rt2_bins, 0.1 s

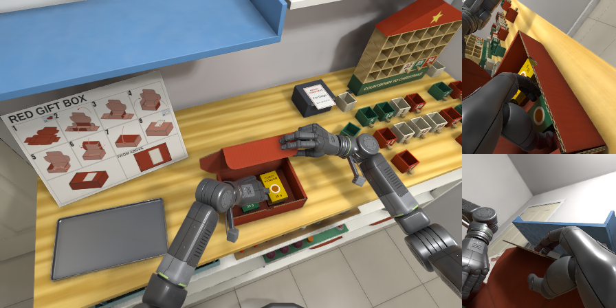R 546 -123 178, 39 84 -37, 0 40 92, 42, tips 15 27 123, 24 82 126, 6 86 127, -10 40 63, -21 40 56. L 513 1 18, 30 -7 -95, 11 99 -4, 62, tips 13 -9 124, 22 -87 125, 7 -85 125, -9 -41 65, -21 -40 58. Base. Camera 207 198 795, 51 -23 -83, -38 -93 2

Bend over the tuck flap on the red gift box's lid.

0 126 118 132 131 141 124 185 128 128 128 128 128 128 128 128 128 128 128 128 128 128 128 128 128 128 128 128 128 92 128 128 128 128 128 128 128 128 128 128 128 128 128 128 128 128 128 128
